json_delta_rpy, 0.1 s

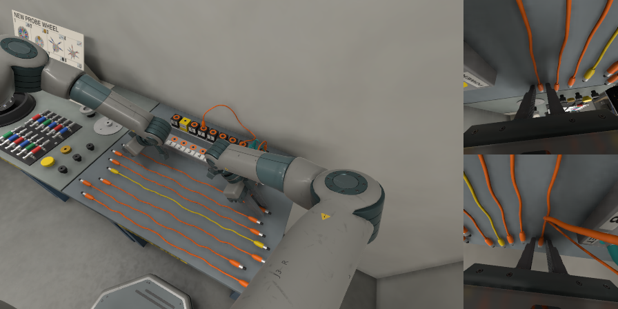R 588 -268 17, 0 -64 -76, 100 -1 0, 27. L 587 298 17, 0 71 -71, -100 1 0, 26. Base. Camera 263 -250 682, 58 20 -79, 42 -90 8

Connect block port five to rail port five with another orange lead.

{"right": {"grip": 0.00}, "left": {"position": {"x": 0.1, "y": -0.1, "z": -0.3}, "grip": 0.00}}
